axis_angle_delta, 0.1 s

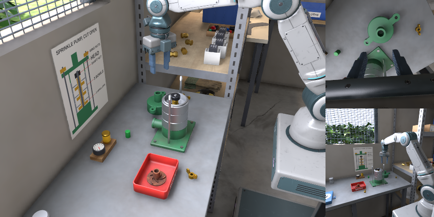R 622 67 192, 0 0 -100, -54 -84 0, 49. Base. Camera 303 912 629, 28 -78 -56, -94 -34 1

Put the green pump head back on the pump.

position: 1.0 -1.1 -4.1; rotation: 0.00 0.00 1.00 25.5
